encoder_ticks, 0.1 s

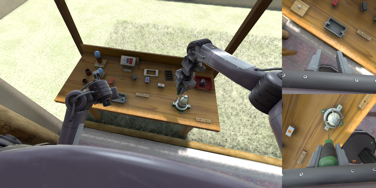R joints 76 15 -93 52 -76 -7 -1, 586 -122 215, 0 -1 -100, -79 -61 0, 29. L joints -12 7 4 127 -52 -94 -102, 419 243 274, 37 20 -91, 48 -88 0, 34. Torso joints 924. Base. Head 11 57. Camera 125 14 841, 53 11 -84, 20 -98 0
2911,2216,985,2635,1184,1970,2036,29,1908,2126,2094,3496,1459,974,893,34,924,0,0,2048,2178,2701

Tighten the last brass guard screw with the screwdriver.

2917,2179,977,2560,1186,1991,1997,0,1907,2126,2094,3497,1459,974,893,34,924,0,0,2048,2178,2701
